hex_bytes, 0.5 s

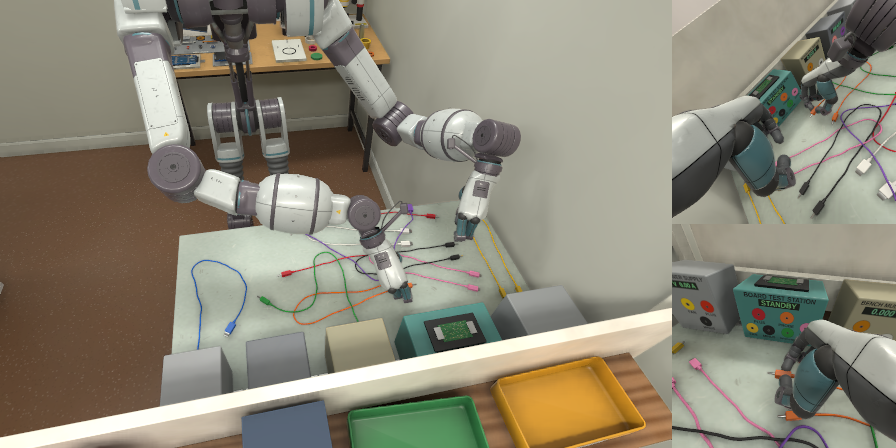R 223 901 546, 45 89 7, 9 3 -100, 0, tips 24 43 133, 28 69 136, 9 56 78. L 357 784 658, -1 100 1, 23 -1 97, 12, tips 24 -35 133, 26 -81 135, 9 -54 93. Base. Camera 943, 3 76 65, 100 -4 0

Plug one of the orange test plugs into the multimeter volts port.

70D89168569D83FBE5FFF8108607C38197AD7B5800800800800800800800800800E57800800800800800800800800800800800800
